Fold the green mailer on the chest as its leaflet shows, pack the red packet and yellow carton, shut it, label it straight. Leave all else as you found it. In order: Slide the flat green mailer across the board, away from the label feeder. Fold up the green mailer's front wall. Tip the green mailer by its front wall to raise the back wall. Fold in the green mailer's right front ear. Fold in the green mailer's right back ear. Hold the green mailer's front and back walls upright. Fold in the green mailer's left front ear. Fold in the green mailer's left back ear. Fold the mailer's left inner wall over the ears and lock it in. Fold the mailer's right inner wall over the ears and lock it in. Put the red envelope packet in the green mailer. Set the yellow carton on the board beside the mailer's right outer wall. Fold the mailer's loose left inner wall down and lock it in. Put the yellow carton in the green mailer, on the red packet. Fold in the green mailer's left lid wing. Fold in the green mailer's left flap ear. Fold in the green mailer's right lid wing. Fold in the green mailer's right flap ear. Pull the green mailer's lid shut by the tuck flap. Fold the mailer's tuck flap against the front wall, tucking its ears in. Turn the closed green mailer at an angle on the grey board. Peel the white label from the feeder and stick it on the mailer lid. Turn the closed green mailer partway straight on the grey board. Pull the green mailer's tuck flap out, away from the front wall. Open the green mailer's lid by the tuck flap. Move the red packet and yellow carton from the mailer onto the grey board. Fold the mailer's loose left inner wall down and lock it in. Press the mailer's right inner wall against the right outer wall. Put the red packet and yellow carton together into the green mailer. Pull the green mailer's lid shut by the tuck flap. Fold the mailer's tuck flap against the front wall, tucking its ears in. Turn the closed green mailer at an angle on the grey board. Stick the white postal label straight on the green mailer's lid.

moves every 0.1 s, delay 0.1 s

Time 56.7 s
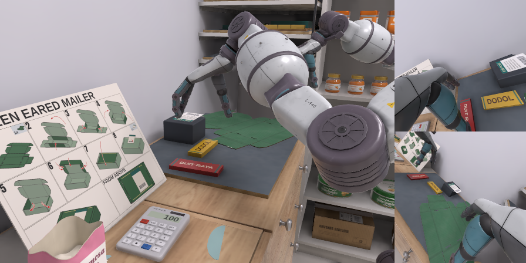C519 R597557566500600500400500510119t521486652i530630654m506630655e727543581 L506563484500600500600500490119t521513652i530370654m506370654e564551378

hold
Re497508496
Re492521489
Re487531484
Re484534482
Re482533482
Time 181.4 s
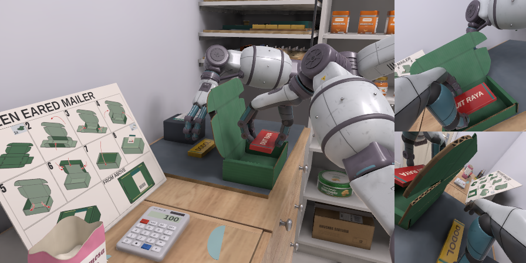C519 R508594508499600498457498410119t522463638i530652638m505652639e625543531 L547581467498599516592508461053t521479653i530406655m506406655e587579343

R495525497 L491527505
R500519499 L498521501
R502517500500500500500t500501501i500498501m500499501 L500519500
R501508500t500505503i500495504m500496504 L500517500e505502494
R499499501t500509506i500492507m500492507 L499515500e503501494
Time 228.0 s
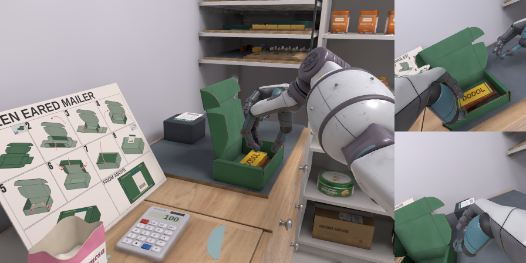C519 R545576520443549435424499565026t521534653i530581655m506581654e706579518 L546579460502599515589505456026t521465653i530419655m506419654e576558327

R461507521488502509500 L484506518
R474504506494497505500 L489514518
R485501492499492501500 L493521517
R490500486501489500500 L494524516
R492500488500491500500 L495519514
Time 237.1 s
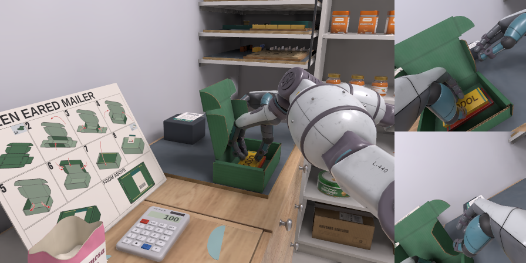C519 R534572511441538428422499563026t522535653i530581654m506582654e698576521 L541591471501599515589506456021t522462653i530421655m506421654e577562337

R457485529499486499500 L498512500m499500500
R469477519500488500500 L499513499t500502501
R481469509500489500500
R488465504501490500500 Lt500503501
R489466504500491499500
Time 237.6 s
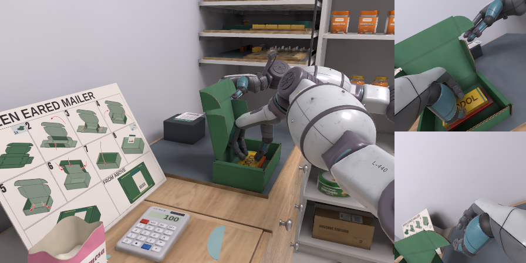C519 R522559518459537417410500544026t522535653i530581655m506582654e676564528 L541591471502599515589505455020t521461653i530421655m505421654e577562338

R492479503500495499500 Lt500504501m501500500
R496492501
R499502500500500500500 Lt500504501
R498500501 Lm500500501
Lt500505501
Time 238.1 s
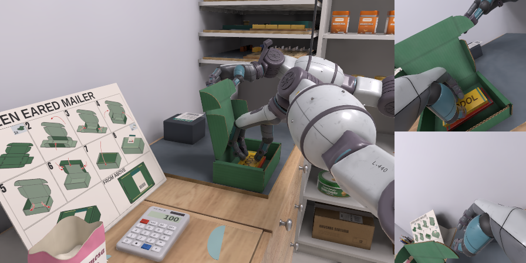C519 R521554519463537415408500540026t522535653i530581655m506582654e672561530 L541591471502599515589505455020t521461653i530421655m506421654e577562338

R499500501
R510498497 Lt500505501
R520495492
R524495488 L499513499
R520495486
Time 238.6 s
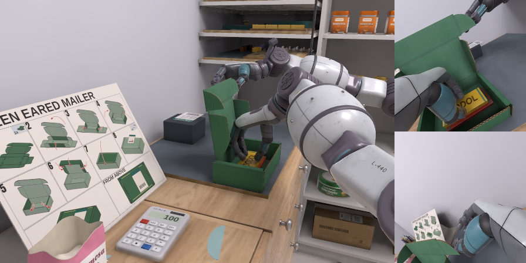C519 R527552516462537415409500541025t521535653i530581655m506582654e680562531 L541591471502599515589505455020t521462653i530421655m506422654e576562338

R512497484t500499500 Lm499499501
R504498483t500497500i500502499m500502500
R495499483t500495501i500503500 Lm499498501
R490500485500501500500 Lt501505502
R490500487500505500500t500496500 Lm500498501
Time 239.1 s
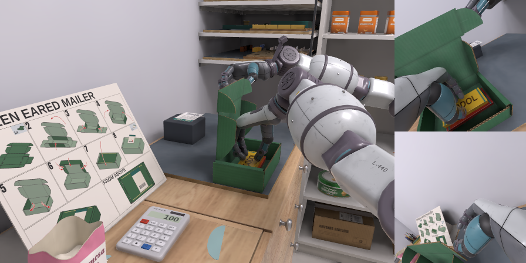C519 R529550508462537415409500541031t521532654i530583655m506583654e682564531 L541591472501599515589505455020t521462653i530421655m505422654e577562338

R493502489500511500500t500502500i500498500m500499500
R497503492500514500500t501504499m499500500e513507497
R499502494500515500500t501510498i500494498m500498499 Lm500497501
R500502495500515500500t502516496i500491497m500496499
R499502494500515500500t501515496i500491497
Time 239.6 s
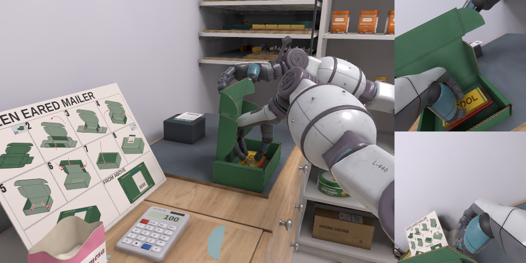C519 R528550504445538425420500559017t522542651i530578653m506582653e687568528 L541591471501599515589505455020t521462653i530421655m506422655e577562338

R498503495500514500500t501514496i500492498m500495499 Lt501507501
R498502496500512500500t501510497i500493499m500495499
R497503496500511500500i500495499
R498503497500509500500t500503499 Lm500497501
R499502503500501500500t500497501i500501500m500501500
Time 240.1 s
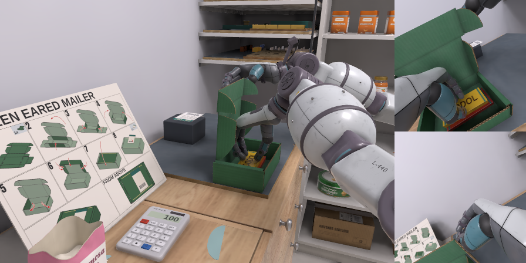C519 R528550503432537437433501574000t523555648i530570652m506575652e687578516 L541591471501599515589505456020t521462653i530421655m506422654e577562338

R503501511500492500500t499486504i500507502m500504502 Lm500496501
R508501525500487500500t499480505i500511503m500507502
R512502533500487500500t499481505e519462547 Lt500507502
R509501526500491500500t499485503
R504501512t500495500i500502500
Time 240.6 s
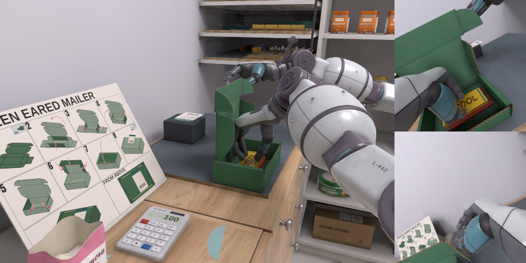C519 R532550512443537427421500562027t521534654i530581655m506582654e693565533 L541591472501599515589505456022t521463653i530421655m506420655e577561338

Rt500500499
Lm500499501
Lt501507501
R498501502t500501500
R497502502
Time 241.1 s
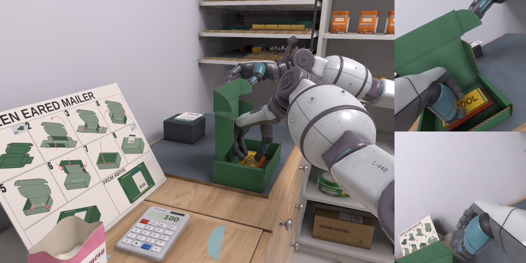C519 R532550512444537426421500561028t521534653i530582654m506582654e693565533 L541591471501599515589505455022t521463653i530421655m506420655e577561338

R496502502 Lm500499501
Lm500500501
Rt500499500
hold
Lt500506502
R500502500500498500500
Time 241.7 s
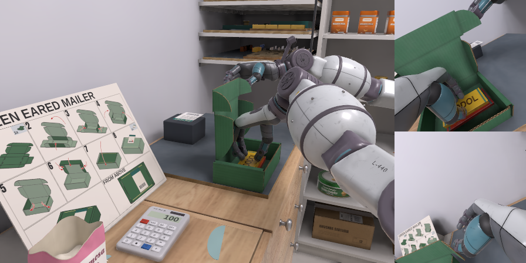C519 R532550512444537426421500561028t521534653i530582654m506582654e693564533 L541591471501599515589506455022t522464653i530421655m506421655e577561338

R503503500500492499500t500504500i500497500m500499500
R505504500500486499500t501510498i500494499m500497499 Lt500506501m499500500
R506503500500483500500t501515496i500491497m500495498 Lt500506501
R507503496499485500500t500497501i500502501m500500501
R507501489499491500500i500505501m500502501
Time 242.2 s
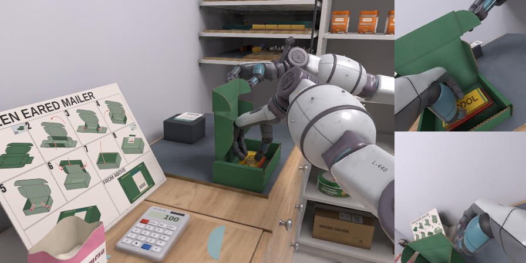C519 R536551511460537416410500543012t522545651i530575653m506579653e691560537 L541591472501599515589505455022t521463653i530421655m505421655e576561338

R504501484t499487503i500509502m500505501
R497501483t500490501m500504500
R492500486t500491501 Lt500505501m501500500
Rt501493500
hold
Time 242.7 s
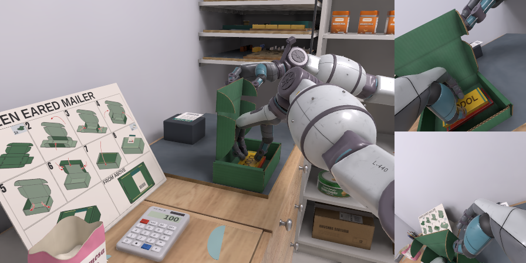C519 R536550504463537415409500540034t521530653i530584655m506584654e690561536 L541591471501599515589505455021t522463653i530421655m506422654e577561338

Rt501498500
hold
Rt500501501
hold
R498503499t500502500
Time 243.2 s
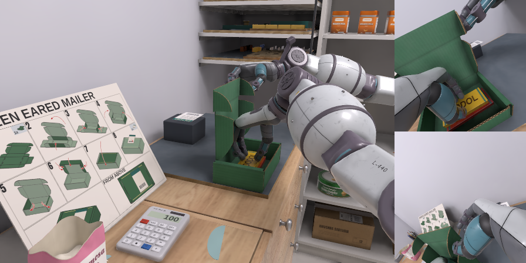C519 R536551504463537415409500540035t521529654i530584655m506584654e690561536 L541591471501599515589505456021t522463653i530421655m506422654e577561338

Rt500502500 Lt500506502
Rt500502500 Lm499499500
Rt500502500
Rt500502499
hold
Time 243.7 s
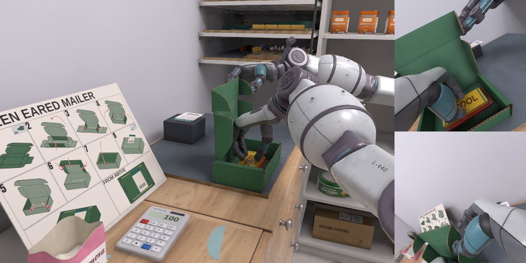C519 R536551503463537415409500540032t522532654i530584655m506584654e690561536 L541591471502599515589505455021t521462653i530421655m505421654e576561338

R495502498500504500500 Lm501500500
R491502494500510500500t500501500i500498500m500499500
R493502492500514500500t500499500m500499500
R496501493500515500500t500506499i500494499m500498499
R499501495500515500500t501515496i500490497m500495498 Lt500507501
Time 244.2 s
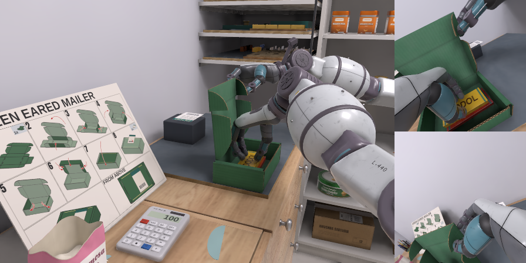C519 R533551501449537422416500555029t521533653i530581655m506583654e693564533 L541591471502599515589505455021t521462653i530421655m506421654e576561338

R499501495500515500500t502520495i500488496m500493498e505522479 Lm500501500
R499502495500514500500t502518494i500488496m500494498e502524475
R498501496500512500500t501511497e499523474
R497501496500511500500t501507498i500491498m500496500e497522473
R498501496500510500500t500505499i500494498m500498500 Lm499500500
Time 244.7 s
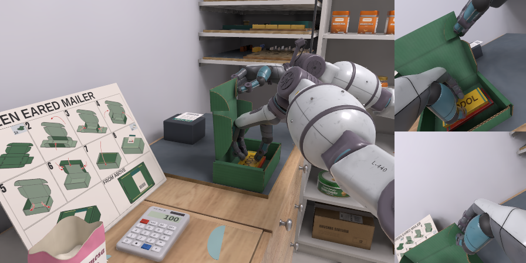C519 R533551500433538435430500572002t522551649i530571652m506575652e694575522 L541591472502599515589505455021t521463653i530421655m506421654e576562338

R500501501500503500500t500501499i500498499m500499500
R502501508500493500500t501499500i500501500m500502500
R506502521500487500500t501498500i500501500m500502500
R512502533500485500500i500501500 Lm500500501
R512501530499490500500
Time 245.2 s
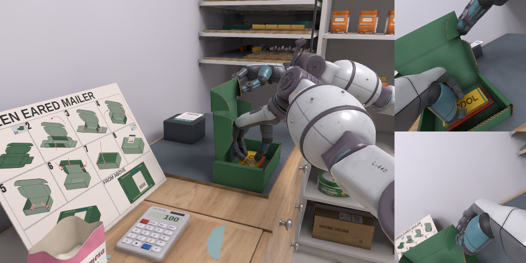C519 R536551505440538429423500564005t523549649i530573652m506577652e698566533 L541591471502599515589505456021t522463653i530421655m505422654e576561338

Rt499493502i500504501m500503501 Lt499506501
Rt499489504i500507502m500504502 Lm501499501
Rt499488504i500507502m500504502
Rt500492502i500505501m500503501 Lm500498501
Rt500495501i500503501 Lt499505502
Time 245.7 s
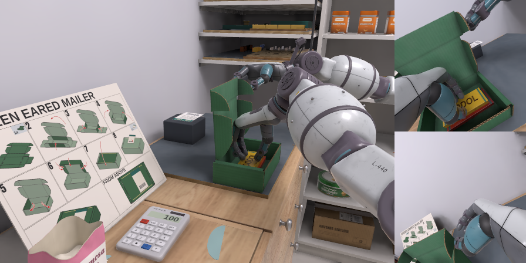C519 R538551509443537427421500562023t522537652i530580654m506581654e700562537 L541591471501599515589506456021t522463653i530421655m506422654e577562338

R499502502
R499501502t500498501
hold
Lm500498500
Lt499506501
hold
R499502503500500497500t500497500i500502500m500503500 L499510498t499509501i500498500m501496501
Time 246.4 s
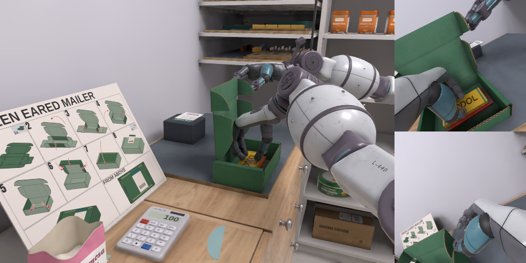C519 R538551509443537427421500562027t521534653i530582655m506582654e700562537 L541591471502599515589505456021t521462653i530421655m506421654e576562338

R501503507498502492500t500494500i500506500m500506500 L500503494501500500500
R502503511495504487500t500491500i500509500m500509500 L501495490502500500500t499510501i500498500
R504502512494505484500t500490500i500510500m500509500 L502487488503500500500t499505500m500497500
R505501511495505484500 L502481488503500500500t501497499m499500500
R506503511495505484500 L503481488502500500500t501495499m499502499e497493487
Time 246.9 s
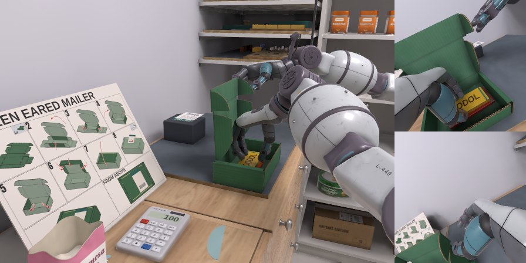C519 R539552513446542427426519565047t521524653i530592655m506592654e698558540 L541588468502598517589506456032t520470654i530419655m507417655e577561333

R505504512495505484500 L503482489502500500500e497493488
R504504513495505483500 L502482490502500499500e497493488
R505505510495505483500 L501482491502500499500t500499500e498494490
R508508504495505483500 L501482493503500499500t500499500e498495492
R511511499495505484500 L501481495503500499500e498495494
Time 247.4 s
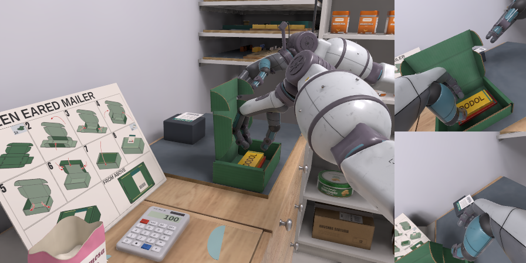C519 R542554519453550427441544568051t521522653i530594655m506594654e693552544 L543578463502598521589508456027t521466653i530419655m506419654e575558327

R512511497495505484500 L501481496503499499500e497495495
R513512497494504483500 L501481497503500499500
R512512498494504483500 L500482497503500499500
R512511498495505483500 L499481496503500499500
R512512497495505483500e490491504 L500481496503500499500
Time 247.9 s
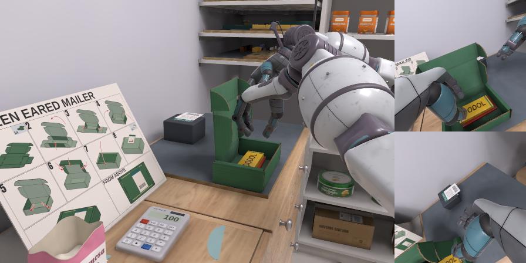C519 R549559517461554425463565566051t521522653i530594655m506594654e690549546 L543568461503596527590509457026t521465653i530419655m506419654e574555325

R512512497494504484500 L501481496503500499500
R512511497494504484500 L501481496503500499500
R512512497495504483500 L501482496
R511511498495505483500 L500481497503500500500
R511512497494505483500 L500481497503500499500
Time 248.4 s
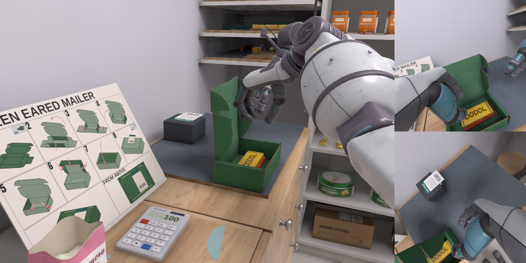C519 R556565516471557423489578562051t521522653i530594655m506594654e685546546 L543557459504595531590510457026t521465653i530419655m506419654e573553323

R512512497494504483500 L500481496503500499500
R511512496494504484500 L498480497503500499500e495492497
R509512495495504484500e488496499 L492483500503500500500e495492499
R508512493495504485500e488490502 L486485503503499500500e495493502
R507510493495504485500e489485505 L483487504503500499500
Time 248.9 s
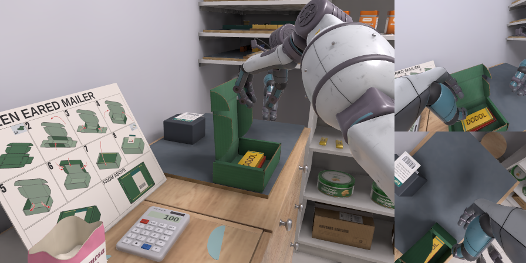C519 R562571514480556419517583553051t521522653i530594655m506594654e679544546 L541548459505593536590512458026t521465653i530419655m506419654e571550323

R507511493495504484500e489484506 L482487504503500499500
R507511493495504484500e488485506 L483486504
R507512493494504485500e489486505 L484486504502500500500
R507511494494505485500e490486504 L483486504503500500500
R507511494495505485500e489486503 L483485504503499500500
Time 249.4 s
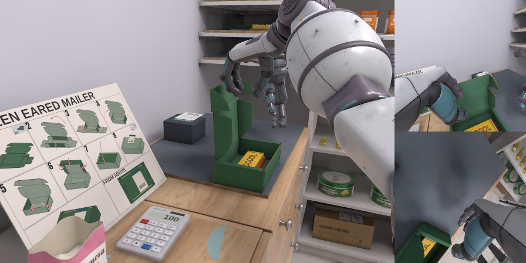C519 R566576510488552415543580543051t521522653i530594655m506594654e674537548 L533541461506591540590512459026t521465653i530419655m506419654e568546325

R508511493495504485500e489488502 L483486503503499499500
R506510494495503487500e490490501 L479488506503500499500
R503506497 L466494513
L462498517
R501501500500500499500 L475501512
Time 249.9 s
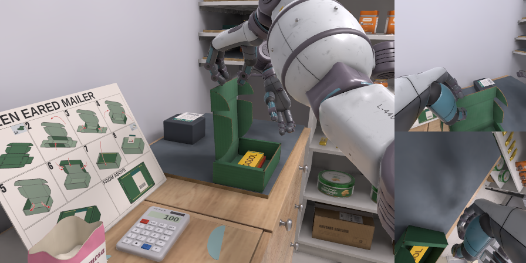C519 R569580507492548413560572534051t521522653i530594655m506594654e670533549 L520535465507590544591513460026t521465653i530419655m506419654e564543331

hold
hold
hold
hold
hold
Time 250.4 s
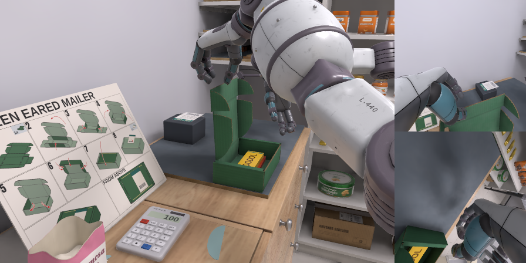C519 R569580507493548413561572534051t521522653i530594655m506594654e670533549 L516535467506590544591513460026t521465653i530419655m506419654e564543332

R500500500
hold
hold
hold
hold
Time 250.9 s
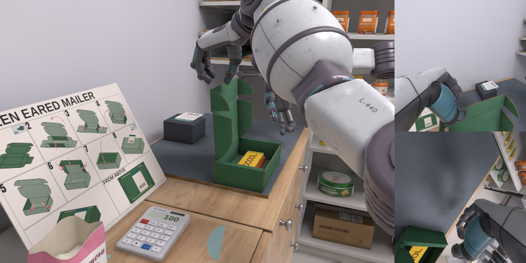C519 R569580507493548413561572534051t521522653i530594655m506594654e670533549 L516535467506590544591513460026t521465653i530419655m506419654e564543332

L501515498
L503527496499499501500t500498500i500502500m500501500
L503524497t500495500i500505500m500505500
L501508499i500505500
L500500500t500495500i500505500m500505500
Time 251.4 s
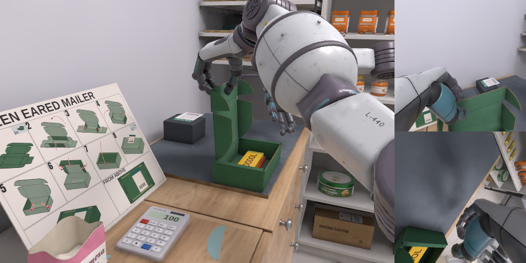C519 R569580507493548413561572534051t521522653i530594655m506594654e670533549 L517542466505590543591514461020t521462653i530422655m506421654e566547330

Lt500496500i500505500m500505500
L500501500t500496500i500505500m500505500
Lt500496500i500506500m500505500
Lt500496500i500506500m500505500
Lt500495500i500506500m500505500
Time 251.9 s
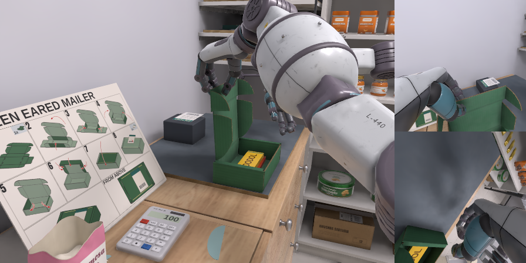C519 R569580507493548413561572534051t521522653i530594655m506594654e670533549 L517543466505590543591514461007t522456653i530430655m506429654e566547330

Lt500495500i500505500m500505500
L502500499t500499500i500502499m500501500
L512502495501500502500t500497498i500504498
L522504491502500504500t500493497i500506497m500500499
L529505488503500506500t501491497i500508498m500502499e513510477
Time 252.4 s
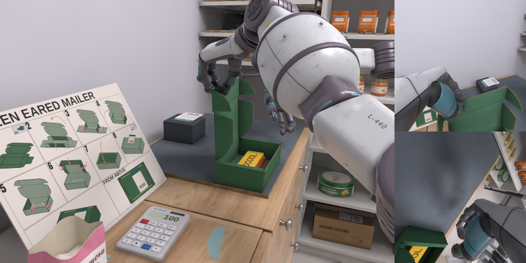C519 R569580507493548413561572534051t521522653i530594655m506594654e670533549 L519543465503590544591516461000t522453653i530433655m506433654e569548327

L530505487503500506500i499507498
L528509488503500507500
L526512489504500509500
L525514490504501510500
L525516490504501510500
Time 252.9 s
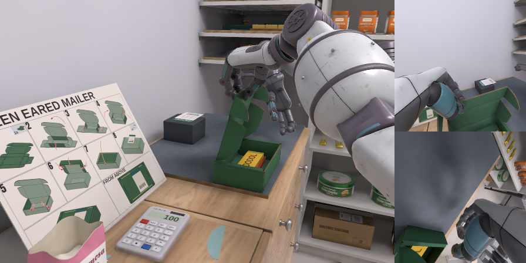C519 R569580507493548413561572534051t521522653i530594655m506594654e670533549 L533545459491586550588531463000t522453653i529434655m505433654e578555315

L524519490504500510500
L524522490504500510500e529519477
L524524491504500511500e531519476
L525526491505501511500t500494498i500504498
L530532490505500510500t500498500i500501500m500501500
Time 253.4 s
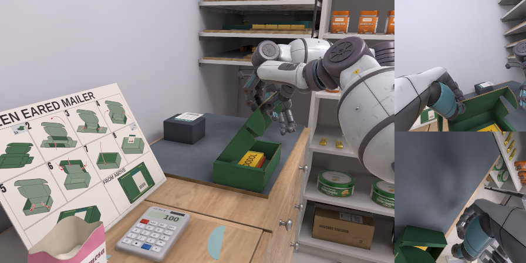C519 R569580507493548413561572534051t521522653i530594655m506594654e670533549 L545553453475579556580549465000t522453653i529435655m505432654e593564304

R499500500 L534536488504500509500t501500500i500499500m500501500
L531537490t501500500m500500499
L522533493t501500499i500499500m500500499e532512486
L516530494i500498500m500499499e524508489
L515532494e523507489
